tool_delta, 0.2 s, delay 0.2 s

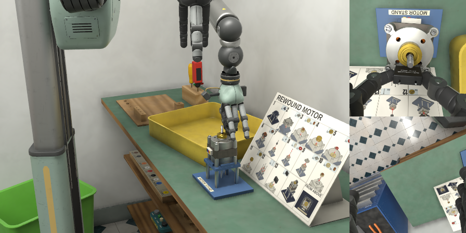R 38 179 964, 0 100 0, 0 0 100, 126, tips 0 -75 145, 23 74 147, 0 74 147, -23 74 147. L 161 527 1415, -1 100 -1, -29 1 96, 30, tips 0 25 144, 23 -83 143, 0 -23 146, -23 -83 143. Base. Camera 1528, -1 32 95, 100 3 0

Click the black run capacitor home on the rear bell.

R500500500500500500500 L501500505500500500485t500474489i500500500m500538481r500500500 B500500500
